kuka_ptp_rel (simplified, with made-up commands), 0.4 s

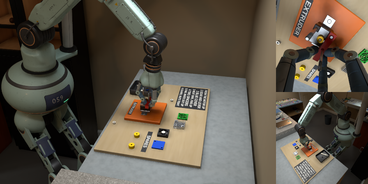R joints -14 36 92 -5 49 -5, 486 122 80, -9 -6 -99, 91 39 -10, 10, tips 0 -16 146, 8 8 143, -8 8 143. Torso joints 251. Base. Camera 1110 -698 717, -56 67 -49, 78 63 -3

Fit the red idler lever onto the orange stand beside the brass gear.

GRIP(18.3)
SET_thumb({thumb_x 0.0, thumb_y -15.6, thumb_z 5.6})
SET_index({index_x 9.1, index_y 9.6, index_z 4.4})
SET_middle({middle_x -8.8, middle_y 8.6, middle_z 3.8})
